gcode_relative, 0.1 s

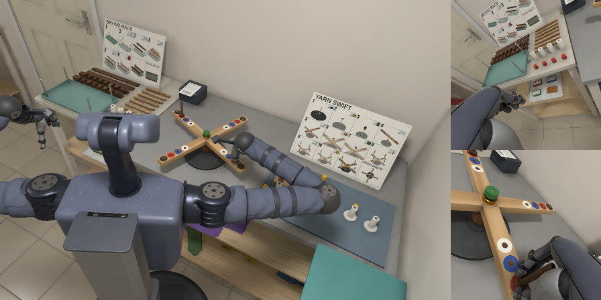R 429 -308 122, 2 5 -100, 100 -10 2, 13, tips 15 31 125, 24 58 126, 6 60 125, -10 43 56, -22 42 51. L 380 372 242, 0 0 -100, -100 0 0, 96, tips 15 12 123, 21 -106 124, 4 -106 125, -13 -107 122, -28 -104 102. Base. Camera -444 -218 1009, 72 -4 -69, 1 -100 7

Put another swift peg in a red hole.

T1 G91 G1 X0.0 Y0.0 Z0.0 A0.0 B0.0 C0.0 S11.2
T1 M100 (thumb) -0.5 -4.6 1.0
T1 M100 (index) 0.5 3.5 1.0
T1 M100 (middle) 0.0 2.5 0.5
